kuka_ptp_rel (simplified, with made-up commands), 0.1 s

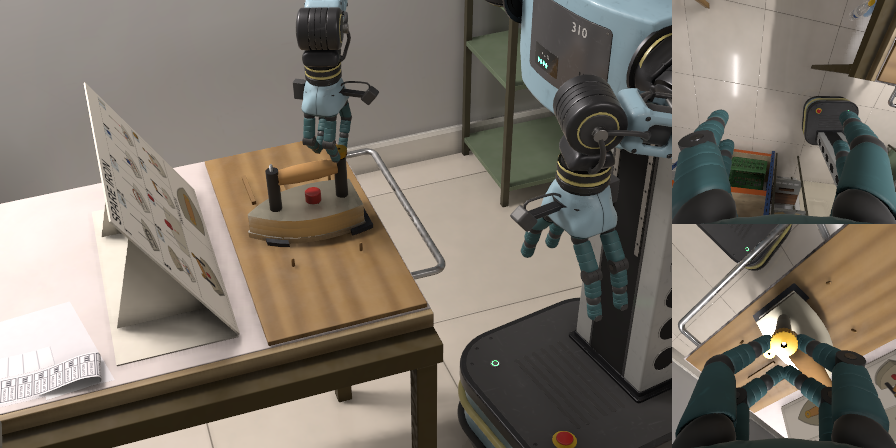R joints 96 48 -93 106 -86 90 -167, 462 -179 151, 0 0 -100, 72 70 0, 19, tips 18 -17 131, 19 18 131, -19 5 127, -19 -6 127. L joints 149 76 -130 102 106 -105 113, 412 410 277, 0 0 -100, 0 -100 0, 112, tips 19 66 131, 19 -66 131, -19 -66 131, -19 66 131. Torso joints 581. Base. Camera 1033 1129 1057, -32 -73 -60, -90 44 -6

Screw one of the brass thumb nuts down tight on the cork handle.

R: PTP_REL {A1 0.09, A2 0.63, A3 -0.08, A4 0.76, A5 0.01, A6 -0.04, A7 10.14}
R: GRIP(4.1)
R: SET_thumb({thumb_x 0.0, thumb_y 1.0, thumb_z -0.4})
